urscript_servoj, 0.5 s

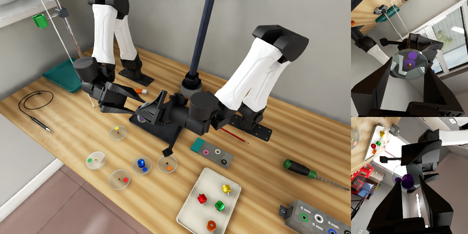R joints 22 8 133 -51 22 45, 336 -5 185, 0 100 0, -72 0 70, 40. L joints 24 -3 145 -52 23 -42, 343 18 184, -1 -100 1, 74 0 68, 69. Camera 618 312 634, -53 -35 -77, -54 84 -1
servoj([0.3853, 0.1323, 2.3222, -0.8916, 0.3873, 0.7774]) # right
rq_move(119) # right
servoj([0.4125, -0.0604, 2.5312, -0.9149, 0.4052, -0.7306]) # left
rq_move(21) # left

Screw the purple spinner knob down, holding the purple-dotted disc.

servoj([0.4382, -0.0235, 2.4522, -0.8609, 0.4385, -0.3389]) # right
servoj([0.3580, 0.0562, 2.3750, -0.8815, 0.3678, 0.3841]) # left
rq_move(55) # left
